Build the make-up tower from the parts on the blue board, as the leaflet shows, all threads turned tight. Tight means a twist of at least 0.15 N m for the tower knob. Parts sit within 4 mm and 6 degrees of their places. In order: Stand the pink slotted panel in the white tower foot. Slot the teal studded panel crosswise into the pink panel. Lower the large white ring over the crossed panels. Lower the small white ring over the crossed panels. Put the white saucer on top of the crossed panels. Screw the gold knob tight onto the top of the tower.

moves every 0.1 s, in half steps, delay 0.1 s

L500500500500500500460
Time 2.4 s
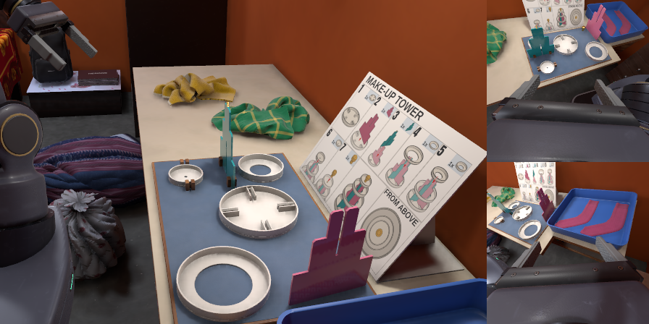C529 R496581293558552563568511428110e414505297 L422571475573565478478493403110e381504416

L508502494503504500460
L524504484510512501460
L540506471516520500460
L551508465520526501460
L557510462521530500460
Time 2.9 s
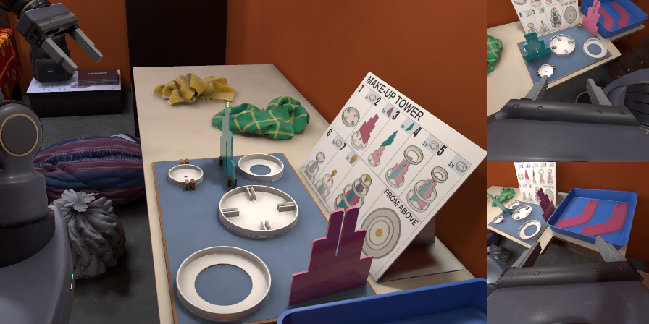C529 R496581293558552563568511428110e414505297 L428572471570567476467501406069e379505413

L560512462521530500468
L561512460524530500500
L558510460524530500500
L558510460521530500500
L558510463521530500500
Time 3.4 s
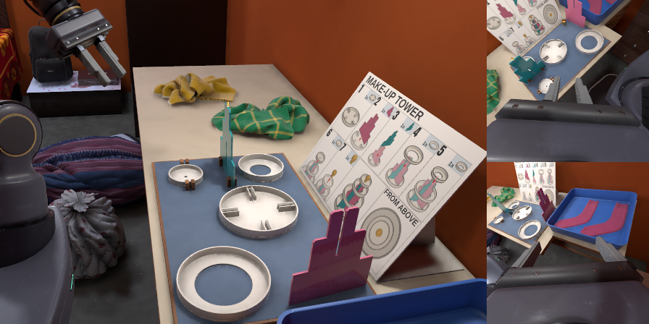C529 R496581293558552563568511428110e414505297 L444575460562573472442520421030e373507411

L560512462524530500500
L558510463521528500500
L560510462521528500500
L558510463521530500500
L558510463523530498500
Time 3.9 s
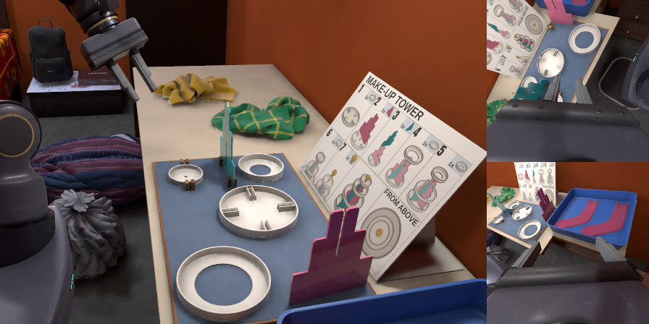C529 R496581293558552563568511428110e414505297 L461578449554579472423533446030e372507417

L560510462524530500500
L558510463523528501500
L558510463521530500500
L558512466521530500500
L560512464524530500500
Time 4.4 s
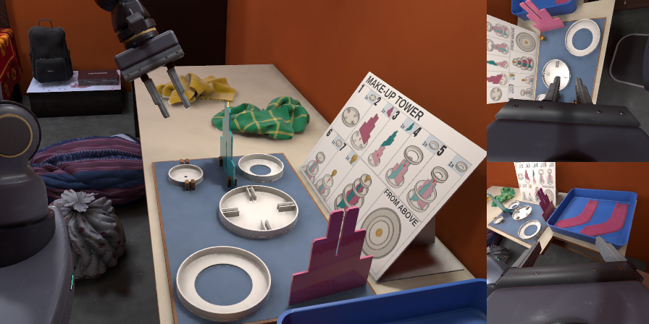C529 R496581293558552563568511428110e414505297 L477582439546585475412541478030e379505429

L560510464523530498500
L558510463521530500500
L558510463523530501500
L561510463523530501500
L561510463523530498500
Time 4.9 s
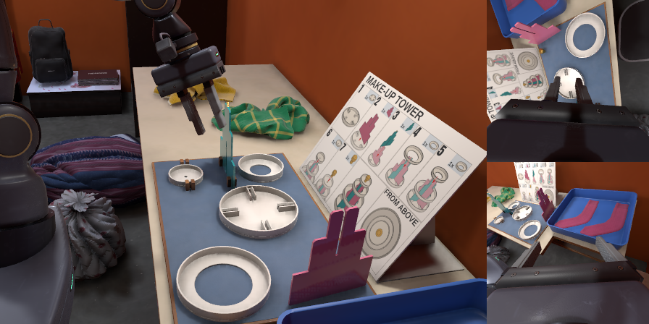C529 R496581293558552563568511428110e414505297 L493585429539590482410542513030e394506446

L558510466523530498500
L558508466523530498500
L560508464523528498500
L560508464524530500500
R497498500 L560510464523530501500
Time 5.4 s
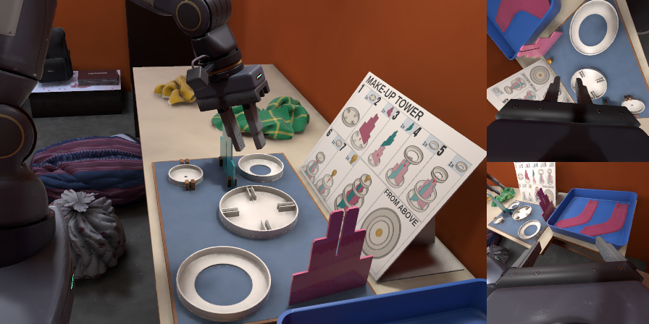C529 R496581293558552563568511428110e414505297 L510587418536593491418536545030e419513460

L558510466521530500500
L558508466523530498500e587534485
L558508466524530500500
L560508464524530500500
L561508463523530498500
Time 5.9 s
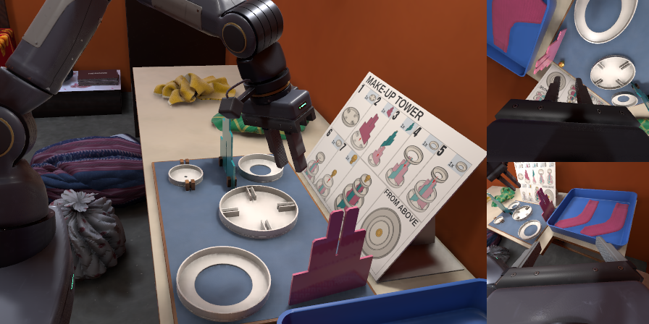C529 R496581293558552563568511428110e414505297 L527590409534594502435522573030e444522457

L560508464521530500500
L560508464523530501500
L560508464523528498500
L550506469520526499500
L538504477514520499500
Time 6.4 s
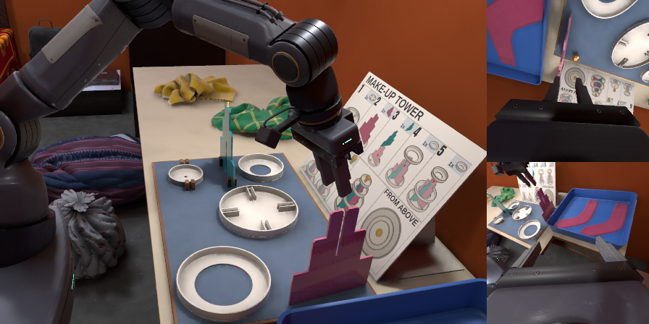C529 R496581293558552563568511428110e414505297 L543593398536593512458505591030e462530444

L523502488508512499500
hold
hold
hold
hold
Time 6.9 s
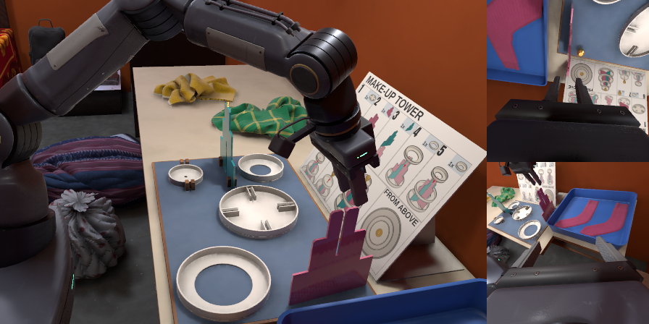C529 R496581293558552563568511428110e414505297 L548594396537592514465499594030e466534438

hold
L496496502
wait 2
L497502500
L497520500
L497542500500498500500e510516506
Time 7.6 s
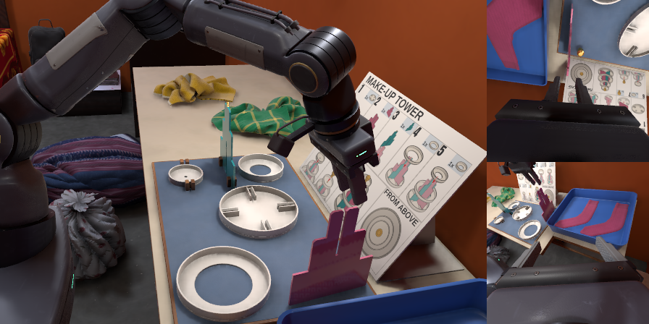C529 R496581293558552563568511428110e414505297 L548593396537592514465500594030e466533438

L497560500e515522507
L496566502e515522507
L496558502
L499542502
L499522502
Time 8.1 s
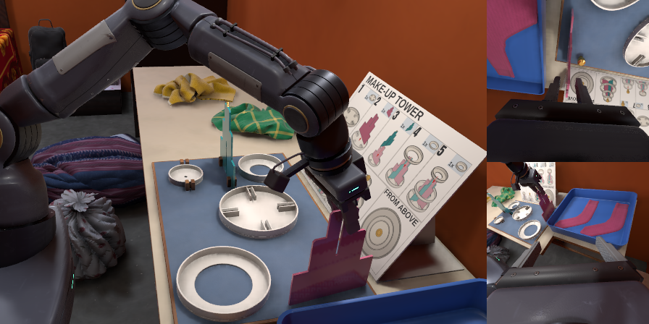C529 R496581293558552563568511428110e414505297 L547608396537592514464500593030e469538440

hold
hold
L497498500498500499470
hold
L499498502
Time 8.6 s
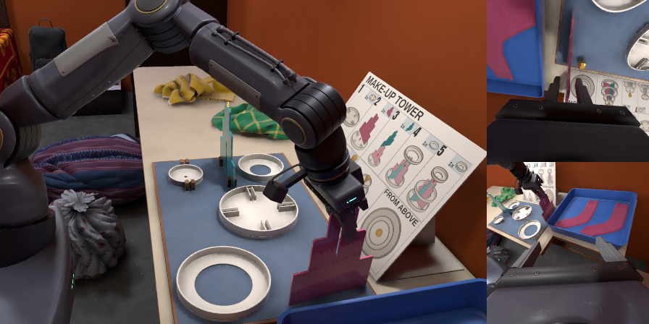C529 R496581293558552563568511428110e414505297 L547611396537592514464500593030e470539440

hold
hold
hold
hold
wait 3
L499472502
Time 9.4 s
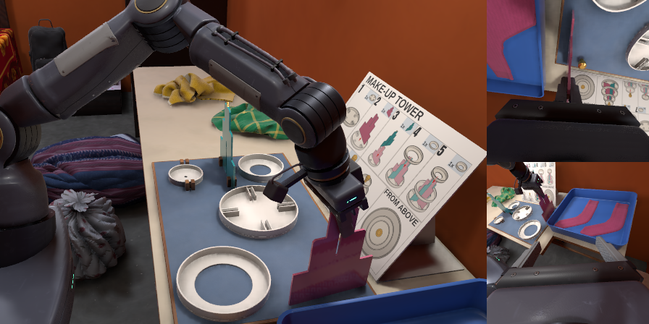C529 R496581293558552563568511428110e414505297 L547611396537592514464500593004e470539440

L497446503501498498500
L492434509501486498500
L486442519500472500500
L480456536500464500500
L474474552500462500500e484486513
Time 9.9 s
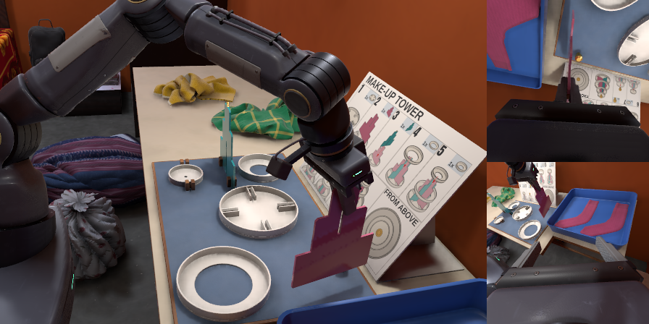C529 R496581292558552563568511428110e414505297 L546600398536592518455500589004e467534438

L469490558500464500500
L468498559500464500500
L468502559500464500500
L467504556500464500500
L468504559500464500500
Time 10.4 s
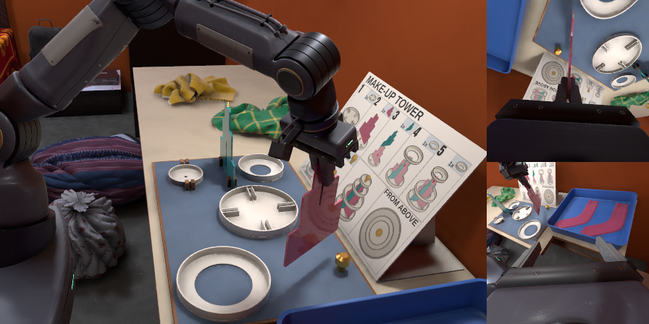C529 R496581293558552563568511428110e414505297 L539597412528592529427500569004e461530443

L468504559500462500500
L467504556500464500500
L467504556500464500500e487496521
L467504556500464500500
L467504556500466500500
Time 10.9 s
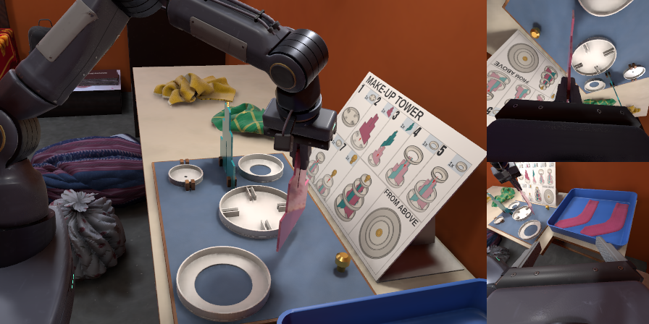C529 R496581293558552563568511428110e414505297 L531599428516592536408500540004e457527448

L466504555500464500500
L466502555500464500500
L466504555500464503500
L467504556499464502500
L467504556500464500500
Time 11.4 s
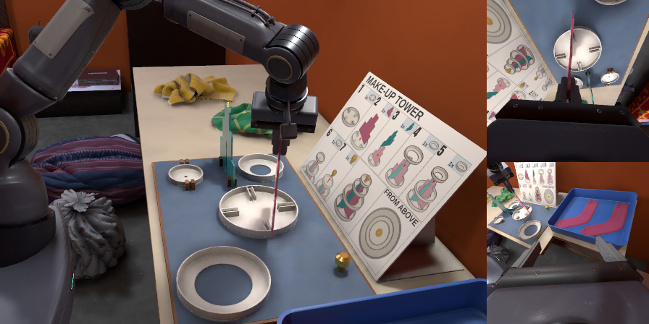C529 R496581293558552563568511428110e414505297 L522600443503592539400500507004e452525452

L468506552501466498500e489502519
L475508542500470500500
L481510528500480500500
L488506514500490500500
hold
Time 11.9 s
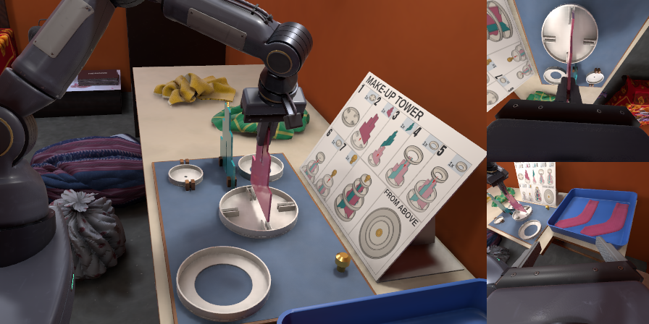C529 R496581293558552563568511428110e414505297 L516602455492592538402500479004e449525456

hold
L500498500
hold
L501502498
L501508496
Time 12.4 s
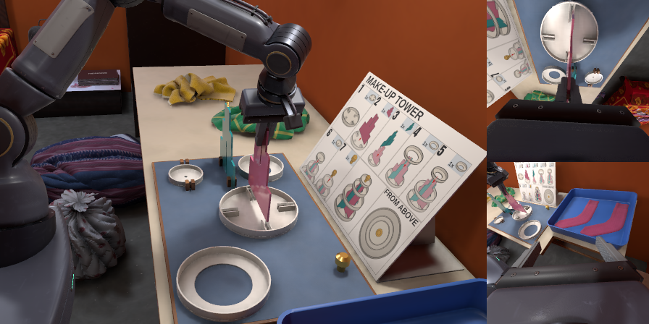C529 R496581293558552563568511428110e414505297 L515603456491592538403500478004e449525456

L502514494
L501522496
L501524498
L500524500501498498500
L497516500
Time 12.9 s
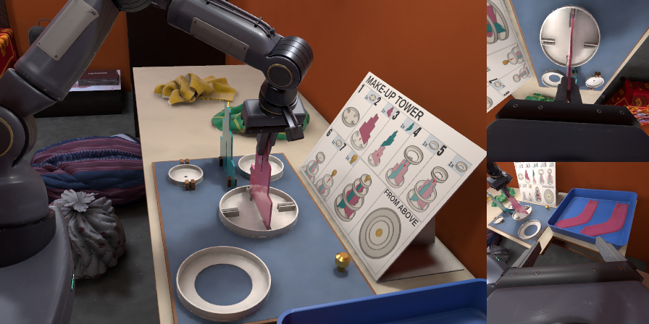C529 R496581293558552563568511428110e414505297 L516608455491592538403500477004e452527456

L498508499
hold
hold
L497498500
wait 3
L500498500500500500518
hold
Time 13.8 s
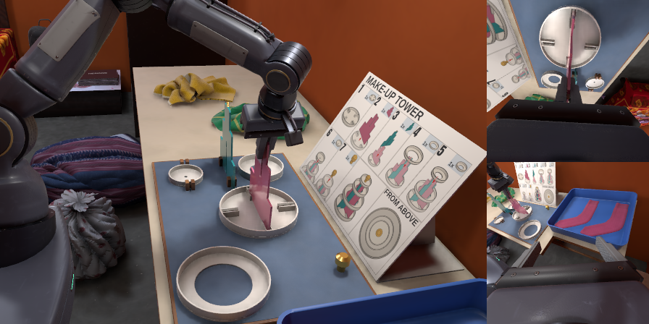C529 R496581293558552563568511428110e414505297 L516610455491592539403500477004e452528456

hold
L497500500
hold
hold
hold
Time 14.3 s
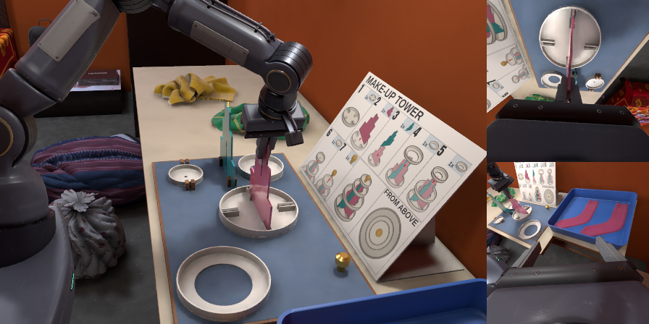C529 R496581293558552563568511428110e414505297 L516610455491592539403500477004e452528456

hold
hold
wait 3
L500474500
L499446502498500499500
L493422508
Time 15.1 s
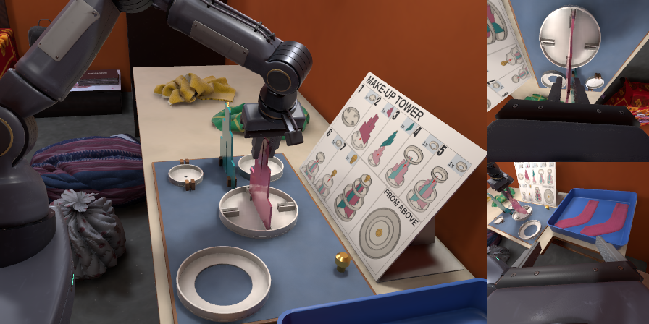C529 R496581293558552563568511428110e414505297 L516608455491592539403500477022e452527456

L487414521497500500500
L475432547
L463454574497500500510
L454478587e445484530
L451490590497500500500e445488530
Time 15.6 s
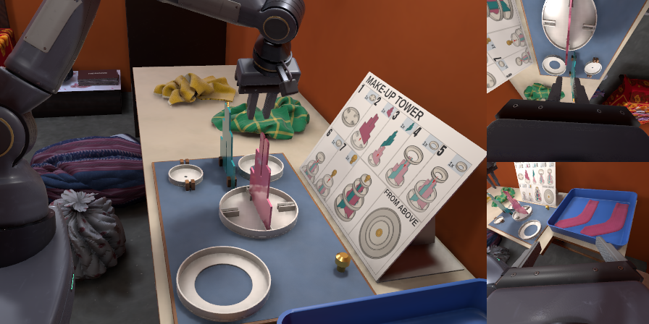C529 R496581293558552563568511428110e414505297 L512590464491593537403500477022e441520457

L454496590e451490524
L456498588498500499500
L464508569498500499500
L475514544
L486512522
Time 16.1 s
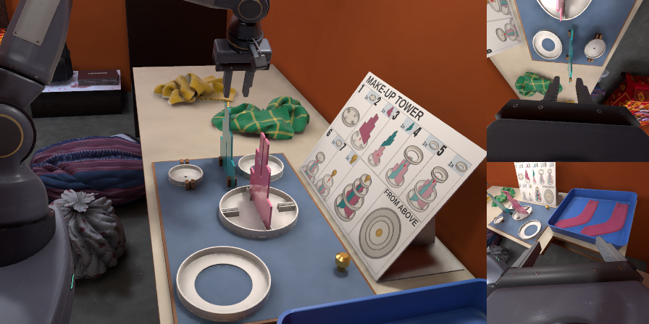C529 R496581293558552563568511428110e414505297 L501590487492593535403500477032e429518463

hold
hold
hold
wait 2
L500498497
hold
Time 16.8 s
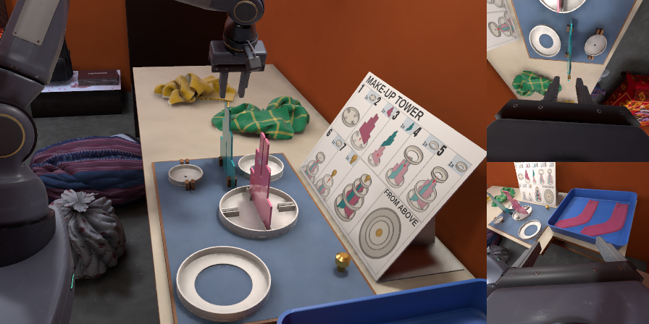C529 R496581293558552563568511428110e414505297 L499591490492593535403500477032e428518464

hold
hold
L499520502
L499542502
L499560502
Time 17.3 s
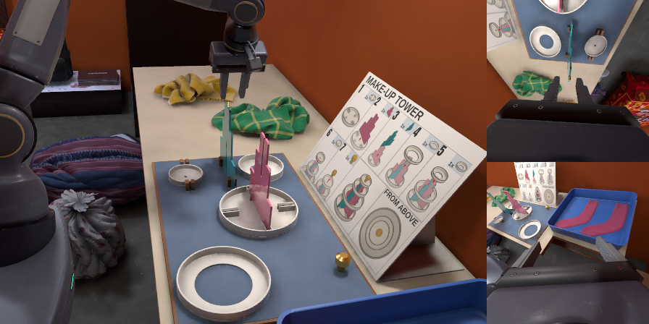C529 R496581293558552563568511428110e414505297 L499593490492593535403500477032e429518464

L498566499
L498568499
L497568500
L497556500e515520516
L498538499
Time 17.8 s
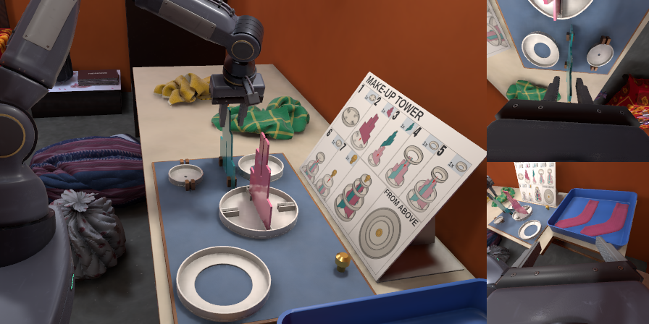C529 R496581293558552563568511428110e414505297 L499611490492593535403500477032e434522467

L498520499
hold
L497498500
L497498500498500499468
hold
